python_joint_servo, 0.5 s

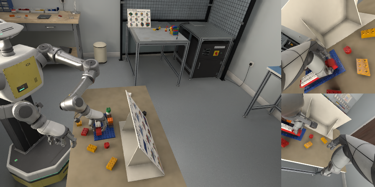R joints 85 82 -81 122 72 -54 51, 641 -279 173, 0 0 -100, 95 31 0, 85, tips 10 1 134, 25 103 137, 6 103 135, -11 44 71. L joints 87 20 -82 89 56 -101 123, 687 -52 60, 0 -1 -100, -80 -60 0, 29, tips 15 -27 134, 26 -72 135, 6 -72 135, -11 -47 60. Torso joints 602. Base. Camera 1134 -664 884, -25 76 -59, 93 36 7
right.servo_j([1.491, 1.430, -1.418, 2.132, 1.250, -0.939, 0.883])
right.gripper.move(0.085)
right.move_thumb(0.010, 0.001, 0.134)
right.move_index(0.025, 0.103, 0.137)
right.move_middle(0.006, 0.103, 0.135)
right.move_ring(-0.011, 0.044, 0.071)
left.servo_j([1.512, 0.340, -1.429, 1.547, 0.982, -1.757, 2.143])
left.gripper.move(0.029)
left.move_thumb(0.015, -0.027, 0.134)
left.move_index(0.026, -0.072, 0.135)
left.move_middle(0.006, -0.072, 0.135)
left.move_ring(-0.011, -0.047, 0.060)
torso.move(0.602)
base.move(0.000, 0.000, 0.000)

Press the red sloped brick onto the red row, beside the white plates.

right.servo_j([1.493, 1.254, -1.458, 1.956, 1.161, -0.961, 0.996])
right.gripper.move(0.050)
right.move_thumb(0.014, 0.020, 0.134)
right.move_index(0.025, 0.088, 0.135)
right.move_middle(0.007, 0.081, 0.135)
left.servo_j([1.540, 0.429, -1.413, 1.637, 1.006, -1.743, 2.084])
left.gripper.move(0.043)
left.move_thumb(0.014, -0.019, 0.134)
left.move_index(0.026, -0.080, 0.135)
left.move_middle(0.006, -0.081, 0.135)
left.move_ring(-0.011, -0.046, 0.064)
